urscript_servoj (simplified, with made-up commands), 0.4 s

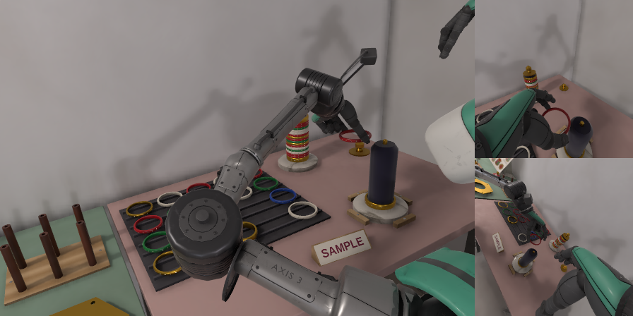R joints 158 51 -64 92 -68 111 -153, 421 -198 365, 0 -1 -100, 87 50 -1, 96, tips 15 -12 123, 21 106 124, 4 106 125, -13 107 122, -28 104 102. L joints 134 43 -78 106 97 -59 66, 554 -27 205, -11 -58 -81, -96 27 -7, 67, tips 18 -11 126, 24 -97 125, 3 -88 125, -10 -41 66, -21 -39 59. Torso joints 57. Base. Camera -43 504 507, 84 -35 -41, -41 -91 -9
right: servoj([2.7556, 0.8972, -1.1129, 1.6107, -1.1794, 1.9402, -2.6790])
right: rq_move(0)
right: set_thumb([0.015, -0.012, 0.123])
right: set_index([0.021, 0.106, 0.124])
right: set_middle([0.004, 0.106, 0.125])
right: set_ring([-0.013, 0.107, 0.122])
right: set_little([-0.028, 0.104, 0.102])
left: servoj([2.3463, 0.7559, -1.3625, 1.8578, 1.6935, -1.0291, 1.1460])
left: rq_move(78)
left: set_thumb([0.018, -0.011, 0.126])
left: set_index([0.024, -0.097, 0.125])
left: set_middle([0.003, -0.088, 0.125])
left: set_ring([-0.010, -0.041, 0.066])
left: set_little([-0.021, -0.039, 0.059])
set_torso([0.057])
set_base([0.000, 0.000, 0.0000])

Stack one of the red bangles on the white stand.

right: servoj([2.7590, 0.8943, -1.1119, 1.6076, -1.1793, 1.9423, -2.6783])
left: servoj([2.3861, 0.6373, -1.3739, 1.8595, 1.7004, -1.0005, 1.2027])
left: rq_move(118)
left: set_thumb([0.018, -0.018, 0.126])
left: set_middle([0.003, -0.083, 0.125])
